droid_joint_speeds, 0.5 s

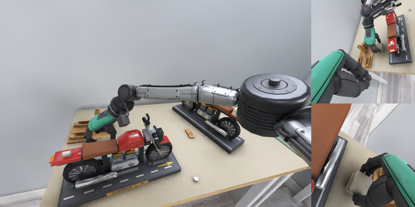R joints 113 19 -109 75 127 -46 -44, 582 52 37, 0 0 -100, 10 100 0, 41, tips 15 19 124, 24 74 126, 6 74 125, -9 40 59, -21 39 53. L joints 151 80 -105 104 123 -83 -25, 468 299 289, -1 -1 -100, -57 82 0, 0, tips 15 -42 124, 24 -50 126, 6 -49 124, -10 -42 60, -21 -40 54. Torso joints 136. Base. Camera 214 -24 431, 81 -24 -53, -24 -97 7

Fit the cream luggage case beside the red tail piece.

[0.04, 0.01, 0.03, 0.02, -0.01, -0.04, 0.03, 0.73, 0.000, 0.000, 0.000, 0.000, 0.000, 0.000, 0.000, 0.000, 0.000, -0.001, 0.002, -0.002, -0.001, 0.002, -0.002, 0.00, 0.00, 0.00, 0.00, 0.00, 0.00, 0.00, 1.00, 0.000, 0.000, 0.000, 0.000, 0.000, 0.000, 0.000, 0.000, 0.000, 0.000, 0.000, 0.000, 0.000, 0.000, 0.000, 0.000, 0.000, 0.000, 0.000]
